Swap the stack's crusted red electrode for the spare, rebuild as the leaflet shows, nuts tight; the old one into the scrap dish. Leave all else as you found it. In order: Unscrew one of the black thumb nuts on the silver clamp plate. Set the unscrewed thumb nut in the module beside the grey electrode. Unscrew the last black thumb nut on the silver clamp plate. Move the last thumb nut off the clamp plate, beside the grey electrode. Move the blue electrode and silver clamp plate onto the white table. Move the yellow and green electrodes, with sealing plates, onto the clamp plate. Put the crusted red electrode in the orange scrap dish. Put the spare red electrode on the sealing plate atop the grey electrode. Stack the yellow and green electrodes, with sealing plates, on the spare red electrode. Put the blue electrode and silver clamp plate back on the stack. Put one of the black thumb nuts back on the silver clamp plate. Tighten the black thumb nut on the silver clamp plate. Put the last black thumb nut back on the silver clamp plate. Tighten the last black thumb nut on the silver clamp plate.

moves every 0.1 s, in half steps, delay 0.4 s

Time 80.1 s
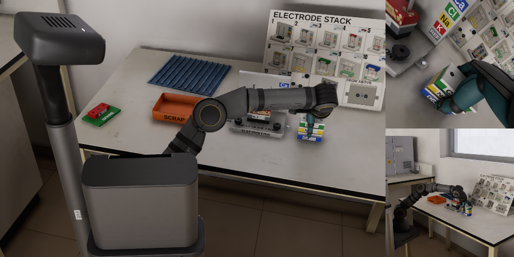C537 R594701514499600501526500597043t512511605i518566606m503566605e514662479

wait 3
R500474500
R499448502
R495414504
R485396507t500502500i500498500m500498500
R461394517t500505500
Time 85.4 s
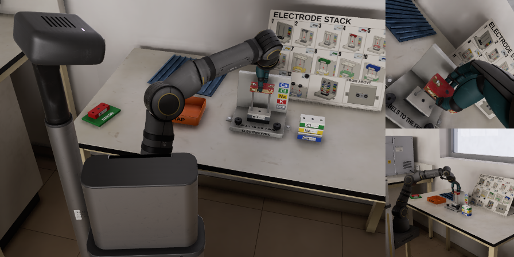C537 R556669532500600500526500597029t513518604i518559605m503559605e486646473

R386518528499458502500
R383536528499460502500
R387550526499462502500
R391562527502464501500
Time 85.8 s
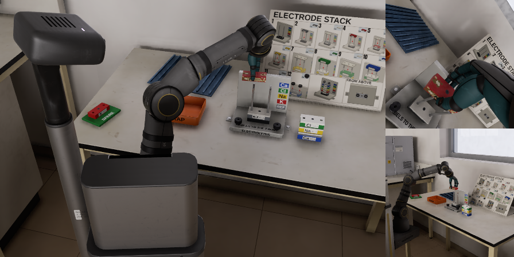C537 R545662535501600500514500599029t512518604i518559605m503559605e482644468

R394568526502464501500
R395572525500464500500
R395570525499466502500
R398570524499466502500
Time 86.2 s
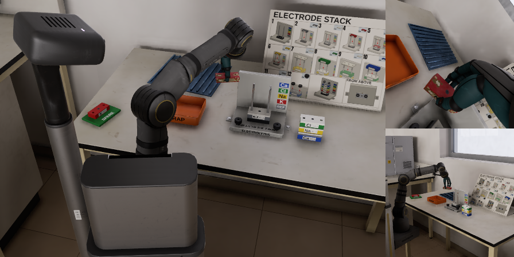C537 R525669540500600500489500599029t512518604i518559605m503559605e481641455

R404566523500468500500
R421554518500474500500
R442540513500480500500t503517496
R467524509
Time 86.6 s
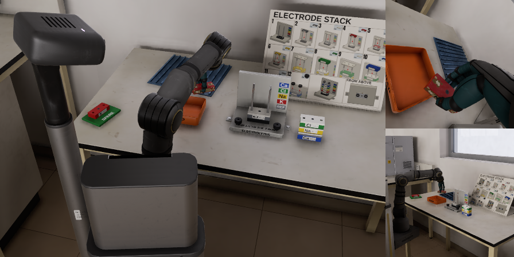C537 R506682544500600500468500595029t512518604i518559605m503559605e485641450

hold
hold
hold
R500520500
